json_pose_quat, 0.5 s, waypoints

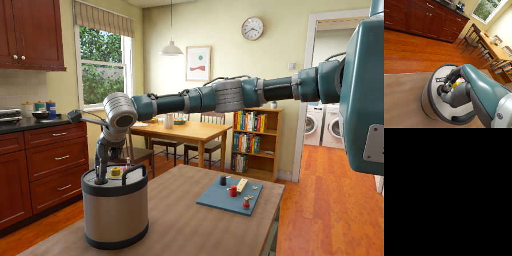R 693 46 1042, 8 12 -99, 80 -60 0, 25, tips 15 27 124, 24 68 125, 5 67 125, -10 42 56, -22 41 51. Base. Camera 147 522 1310, 46 -87 -19, -88 -47 2
{"arm": {"position": [0.693, 0.046, 1.042], "rotation": [0.034, -0.891, -0.448, -0.063], "gripper": 0.025, "thumb": [0.015, 0.027, 0.124], "index": [0.024, 0.068, 0.125], "middle": [0.005, 0.067, 0.125], "ring": [-0.010, 0.042, 0.056], "little": [-0.022, 0.041, 0.051]}, "base": [0.000, 0.000, 0.000]}

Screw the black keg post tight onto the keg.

{"arm": {"position": [0.694, 0.044, 1.043], "rotation": [0.060, -0.604, -0.793, -0.045], "gripper": 0.027, "thumb": [0.015, 0.026, 0.124], "middle": [0.006, 0.068, 0.125], "ring": [-0.010, 0.040, 0.062], "little": [-0.021, 0.040, 0.058]}}
